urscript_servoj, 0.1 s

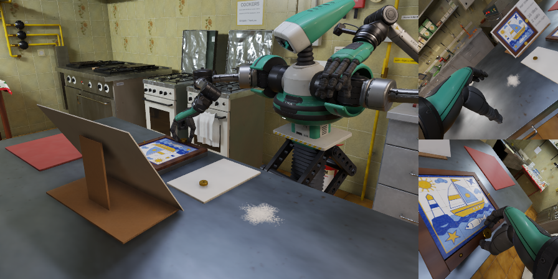R joints 94 48 -87 115 50 -106 110, 514 -197 49, 3 -2 -100, 67 -74 3, 38, tips 15 20 124, 24 72 125, 7 73 125, -10 41 62, -21 39 59. L joints 102 99 -45 126 96 -88 29, 379 366 307, 16 0 -99, -99 0 -16, 96, tips 15 12 123, 21 -106 124, 4 -106 125, -13 -107 122, -28 -104 102. Torso joints 218. Base. Camera 1090 848 468, -53 -78 -34, -83 56 -1
servoj([1.6396, 0.8312, -1.5150, 2.0043, 0.8779, -1.8458, 1.9147]) # right
rq_move(154) # right
set_thumb([0.015, 0.020, 0.124]) # right
set_index([0.024, 0.072, 0.125]) # right
set_middle([0.007, 0.073, 0.125]) # right
set_ring([-0.010, 0.041, 0.062]) # right
set_little([-0.021, 0.039, 0.059]) # right
servoj([1.7740, 1.7281, -0.7938, 2.1914, 1.6702, -1.5322, 0.5072]) # left
rq_move(0) # left
set_thumb([0.015, 0.012, 0.123]) # left
set_index([0.021, -0.106, 0.124]) # left
set_middle([0.004, -0.106, 0.125]) # left
set_ring([-0.013, -0.107, 0.122]) # left
set_little([-0.028, -0.104, 0.102]) # left
set_torso([0.218])
set_base([0.000, 0.000, 0.0000])

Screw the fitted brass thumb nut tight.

servoj([1.6393, 0.8306, -1.5152, 2.0029, 0.8812, -1.8440, 1.9100]) # right
rq_move(138) # right
set_thumb([0.013, 0.016, 0.124]) # right
set_index([0.024, 0.073, 0.125]) # right
set_middle([0.006, 0.074, 0.125]) # right
set_ring([-0.010, 0.041, 0.064]) # right
servoj([1.7740, 1.7286, -0.7940, 2.1903, 1.6705, -1.5316, 0.5060]) # left
